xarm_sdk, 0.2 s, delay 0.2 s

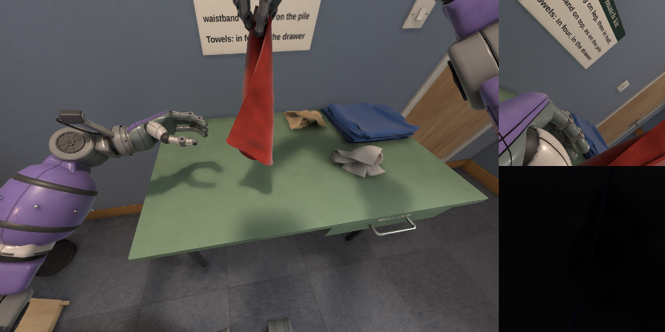R 485 -70 1202, 19 31 -93, -61 78 14, 0, tips 14 38 125, 23 49 125, 4 49 126, -13 47 122. L 499 59 1013, -37 -92 -10, -93 37 0, 41, tips 15 -19 124, 21 -74 125, 4 -75 125, -12 -75 121. Base. Head -9 49. Camera 182 -12 1244, 65 -10 -75, -15 -99 0
right.set_servo_cartesian([484.6, -69.9, 1201.8, 171.7, 19.8, -144.5])
right.set_gripper_position(0)
right.move_thumb(14.1, 37.8, 125.2)
right.move_index(23.1, 48.5, 125.1)
right.move_middle(4.0, 49.4, 126.2)
right.move_ring(-12.8, 46.9, 121.7)
left.set_servo_cartesian([499.1, 59.1, 1012.6, 178.9, -84.1, -110.9])
left.set_gripper_position(359)
left.move_thumb(14.8, -19.0, 124.5)
left.move_index(21.2, -74.2, 125.1)
left.move_middle(3.9, -74.8, 124.9)
left.move_ring(-12.2, -75.2, 121.5)
base.move(0.0, 0.0, 0.0)
head.move(-8.7, 48.7)

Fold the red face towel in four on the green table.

right.set_servo_cartesian([484.5, -69.7, 1202.1, 171.7, 19.8, -142.4])
right.move_thumb(16.7, 58.4, 117.7)
right.move_index(20.1, 36.9, 120.8)
right.move_middle(4.6, 43.0, 122.8)
right.move_ring(-12.7, 46.8, 121.7)
left.set_servo_cartesian([499.7, 54.4, 1012.9, 180.8, -84.8, -114.2])
left.set_gripper_position(357)
left.move_thumb(15.0, -19.0, 124.1)
left.move_index(21.2, -74.2, 125.0)
left.move_middle(4.7, -75.1, 124.8)
left.move_ring(-12.3, -75.0, 121.4)
base.move(0.0, -0.1, 0.0)
